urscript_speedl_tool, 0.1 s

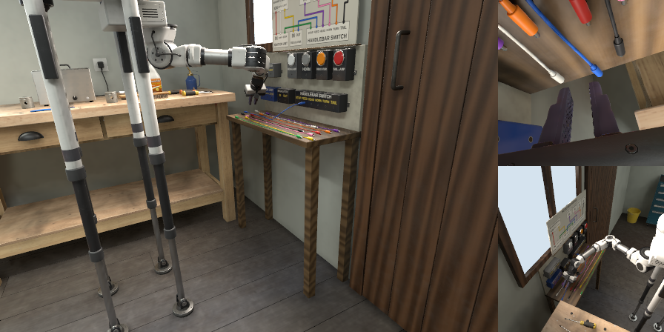R 10 230 1753, -18 76 62, -96 -1 -27, 20. Base. Camera 1061, -2 33 94, 100 5 0

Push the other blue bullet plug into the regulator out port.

speedl(in_tool([-0.072, 0.039, 0.146, -0.28, -0.03, -0.42]), a=5)
rq_move(209)
set_base([0.000, 0.000, 0.00])
